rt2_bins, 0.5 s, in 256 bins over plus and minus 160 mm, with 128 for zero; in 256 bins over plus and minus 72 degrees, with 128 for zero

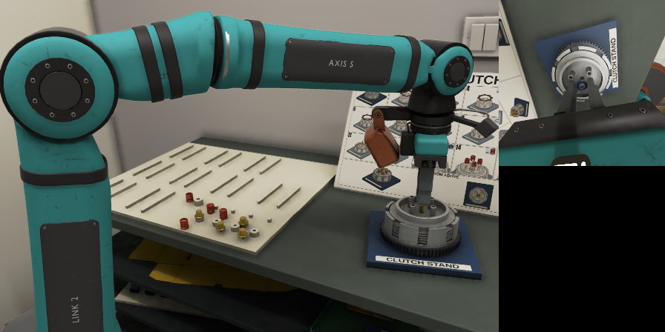R 459 -473 963, 0 0 -100, -100 -7 0, 21. Camera -292 -443 1312, 86 35 -37, 35 -94 -6

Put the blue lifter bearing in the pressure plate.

0 128 128 128 128 128 128 255
